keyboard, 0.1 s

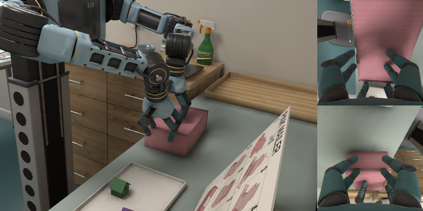R 32 434 839, 14 94 32, -91 0 40, 52, tips 18 -34 131, 19 34 131, -19 34 131, -19 -34 131. L 56 425 949, -6 100 3, 92 6 -39, 69, tips 18 44 131, 19 -41 131, -19 -41 131, -19 42 131. Base. Camera 1313, 2 39 92, 100 -5 0

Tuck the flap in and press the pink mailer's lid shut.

L> x2 index 0 -1 0 middle 0 -1 0 ring 0 2 0
